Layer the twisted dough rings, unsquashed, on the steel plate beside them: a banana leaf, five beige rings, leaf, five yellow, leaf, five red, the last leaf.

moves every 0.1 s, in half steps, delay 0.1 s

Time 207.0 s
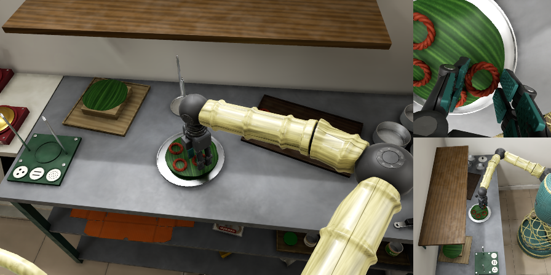C551 R477719408500600500557500418046e579643346

hold
R501500502
hold
hold
R499500498
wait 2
R500506500
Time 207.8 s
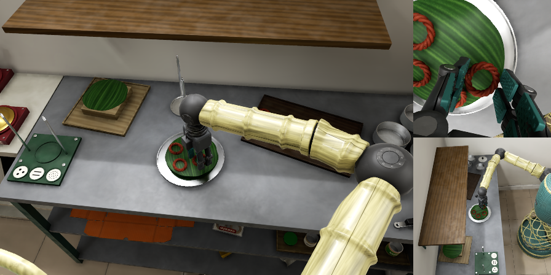C551 R478719408500600500557500418046e579644346

R500512497
R500524497
R500530500
R498528501e498516504
R500518500500500500512e501514502
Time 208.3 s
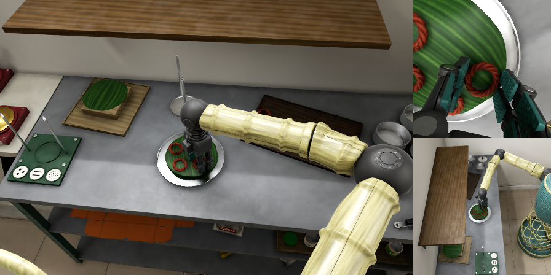C551 R478724408500600500557500418046e579645346

Re504510499
hold
hold
hold
hold
R497488500
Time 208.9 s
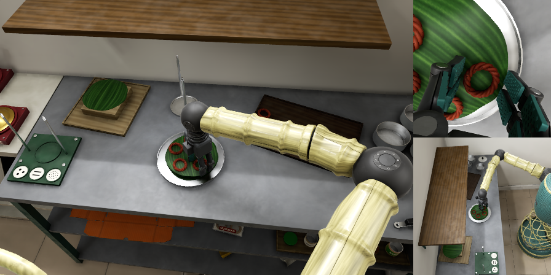C551 R478726408500600500557500418058e579647347

R498478501
R501466502
R507460505500502500500
R519464516500506500500e506488492
R530474530500510500500e511496491
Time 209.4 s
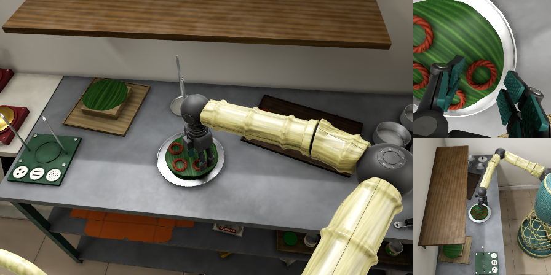C551 R479718409500600500557500418058e579643346

R546488545500516500500e509500492
R559496558500520500500e509500492
R569500567500524500500e512510493
R577498573500526500500e510508494
R581500578500526500500e504508499
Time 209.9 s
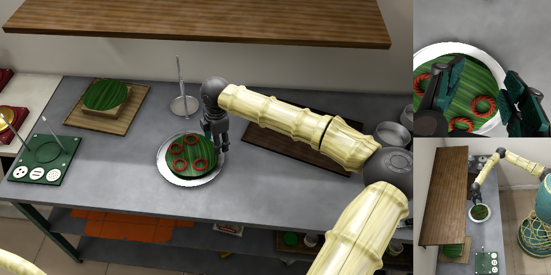C551 R494716423500600499541500409058e582644343

R583500580502526499500e502504499
R581500578502526499500e498506501
R583498580502528499509e494508505
R581498581502528499500e488508510
R580502579502526499500e482508515
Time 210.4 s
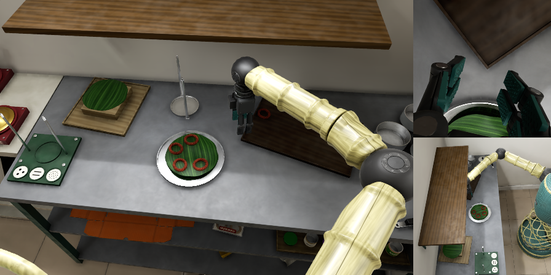C551 R516716445500600499517499401063e582646344

R578508578502526499500e477514519
R577516576502526499500e472522523
R569526567502522499500
R555530556503518497500
R542522543503514497500
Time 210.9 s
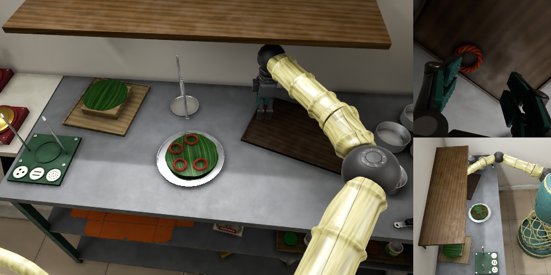C551 R537721464499600498494498400067e575651350

R529510531503510497500
R516504516502506499500
hold
R497500500
hold
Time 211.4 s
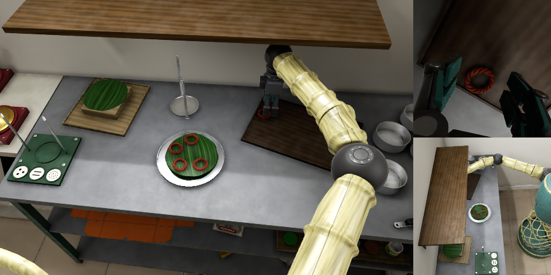C551 R542723469500600499488499401067e571653353

hold
hold
R496502498
R495506497
R496516495
R499526498e505518496
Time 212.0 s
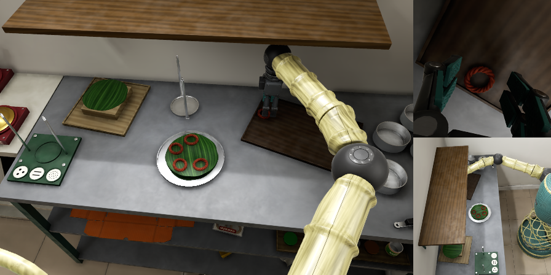C551 R542724469500600500488500401067e571653353

R500532500
R498530501
R497520500
R499510498
R500502500503500500500
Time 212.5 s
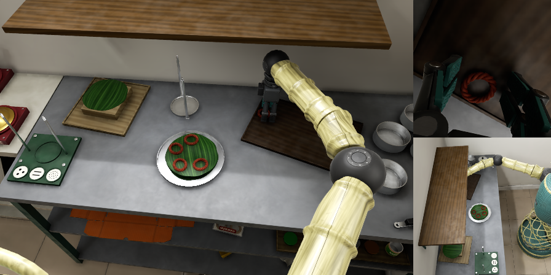C551 R542731469500600500488500401067e571657354

hold
R500498500500500500500
R497498500500500500481
R497500500500500500500
hold
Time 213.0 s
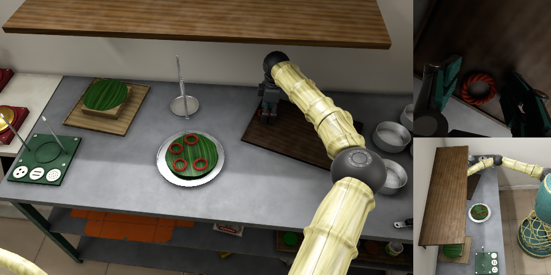C551 R542731469500600500488500401064e571657353

hold
hold
hold
hold
R500500500500500500496
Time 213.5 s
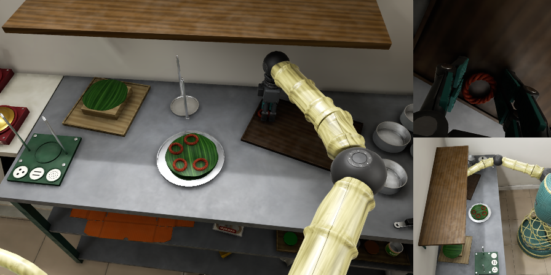C551 R542731469500600500488500401050e571657353

R500500500500500500509
R499500498500500500490
hold
R500500500500500500510
hold
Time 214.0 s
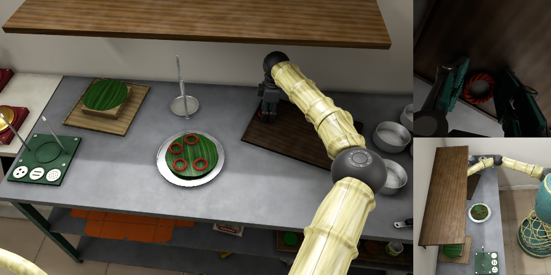C551 R542731469500600500488500401048e571657353

hold
R497498500500500500491
hold
hold
hold
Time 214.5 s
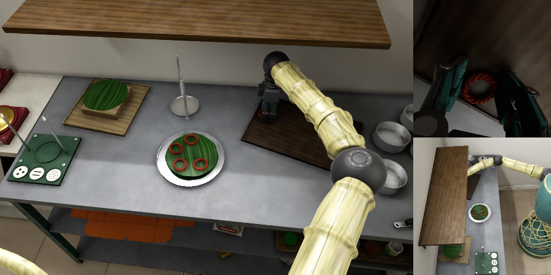C551 R542731469500600500488500401051e571657353

R500486500
R499474498
R497460497e503484497
R496454495e503482497
R485454489500496500500e508480494
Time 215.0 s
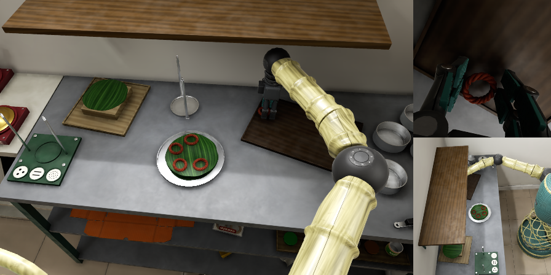C551 R541727469500600500488500401050e572654353

R471464478500494500500e514482488
R456480464499492498500
R444492455499490498500
R431498446500488500500
R420500436500484500500e521494485
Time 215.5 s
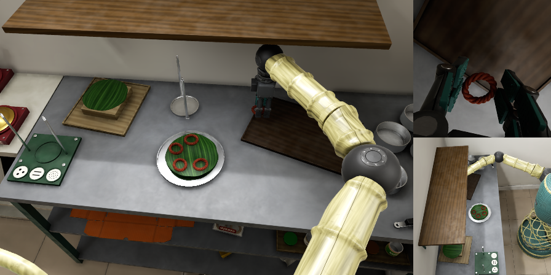C551 R533719462500600500494500400050e575649350

R418500433498484501500e518494485
R415500433498484501500e511494491
R415500433498484501500e505494496
R415498433498484501500e502494499
R416498435498484501500e499490498
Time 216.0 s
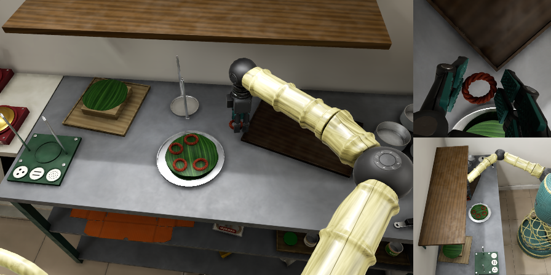C551 R511719444500600501508501400050e579647346

R420500436498484501500e494490502
R430502444498486501500e491494505
R441500455498490501500e491500508
R456500466498492501500
R468500477500494500500
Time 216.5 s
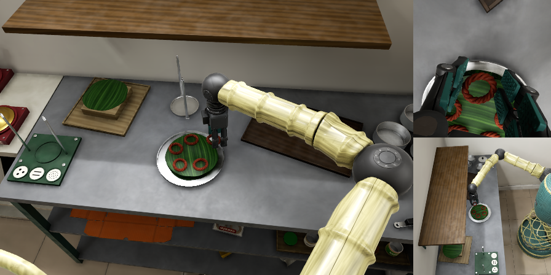C551 R491719429500600501521501402050e578645347

R481500487
hold
R500500500498500501500
hold
hold
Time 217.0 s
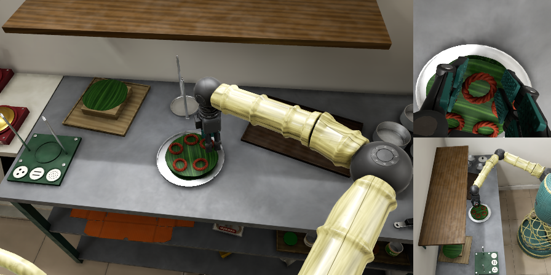C551 R487719426500600500524500403050e577644347

R499504498
R500510500
R500524500
R500532500e500516503
R500528500e500518503
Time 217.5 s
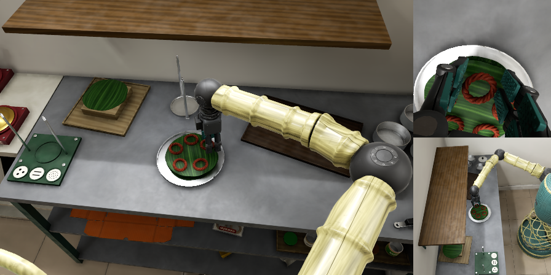C551 R487722426500600500524500403050e577645348

R500516500500500500511e501514502
R500506500e500502500
Re500498500
hold
hold
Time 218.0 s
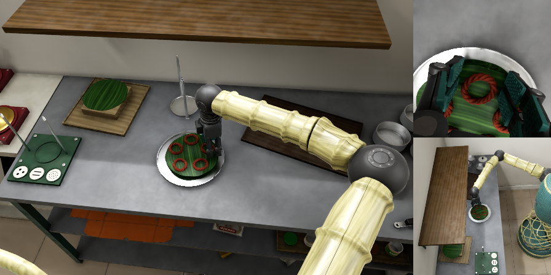C551 R487726426500600500524500403061e577648348

hold
hold
R499486498
R499472498
R497458500502498499500e500484497
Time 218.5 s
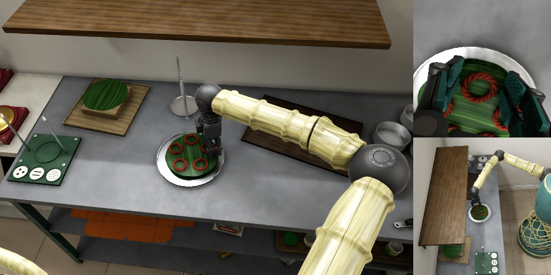C551 R487724426500600500524500403061e577647348

R491452502e497486500
R478458508503494503500e488482505
R462468517505488506500e481488511
R445482525506480508500e468500521
R430494535509476508500e459508529
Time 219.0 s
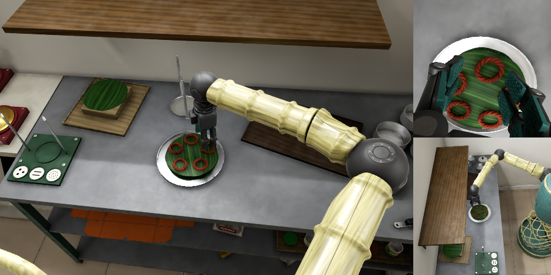C551 R481714428497600503531504405061e575643349

R415500542512472511500e453518534
R408498549513468512500e449522535
R406500553514466514500e446526535
R406500559514466514500e440524535
R408500562514468514500e437526534
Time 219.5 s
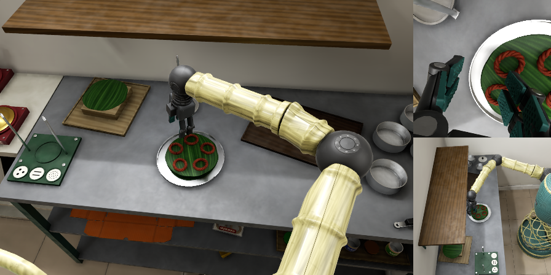C551 R458714441484598511555518418061e562647358

R409500563517468514500e435530534
R413498568517466514500e435536531
R416500571514466514475e431542530
R418500574514466514500e421536530
R418502574516466516500e417536525
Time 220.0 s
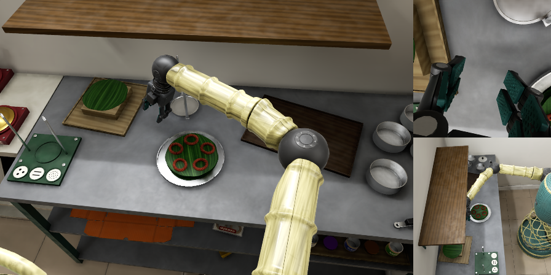C551 R435713459468594515574534442050e543656367

R422500576517468514500e411544525
R429496578516470513500
R439498570513472512500
R450502558512476511500
R466502547509484508500
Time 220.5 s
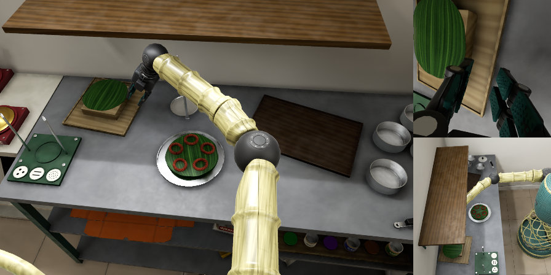C551 R416714478453587513582549470036e517665373

R476500533507490505500
R486498517505494503500
hold
R503500500
hold
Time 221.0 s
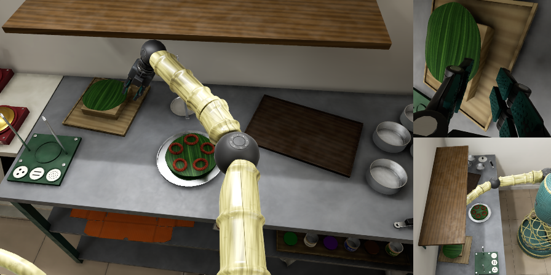C551 R411714484449585513582553478036e505667374

hold
R497502500
R496504501
R487512503
R480520504501500502500
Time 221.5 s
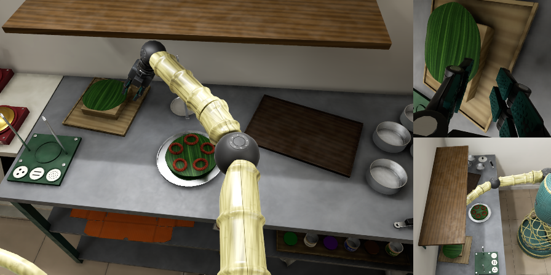C551 R411714484449585514582553478036e505667374

R474526506
R475528508501500502500e467522499
R471528506e466522497
R474528506501502502500e469522497
R475522505e471516496
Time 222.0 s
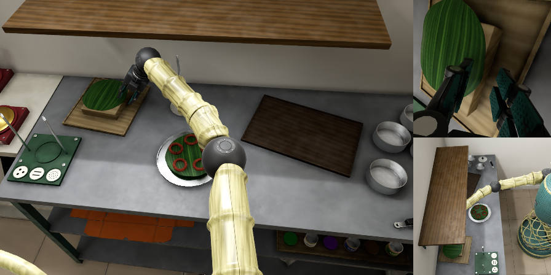C551 R404722486448584514581554478036e497672374

R480516504501500502500e473510496
R480512504501500502500e475506498
R482500507
R490488503
R494478500
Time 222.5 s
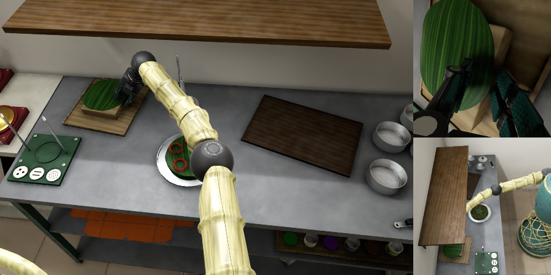C551 R399725487446583515580556478036e489674374

R500480500
R500488500
hold
R499498498
R500498500500500500464
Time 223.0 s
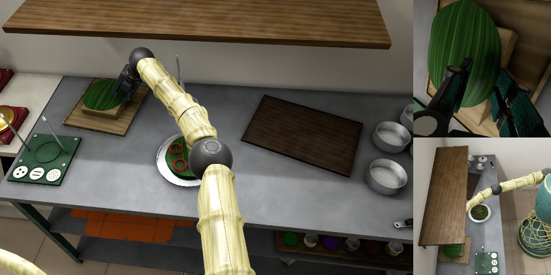C551 R398721487447583515580556478036e488672374

hold
hold
hold
hold
hold
R502494499500500503500
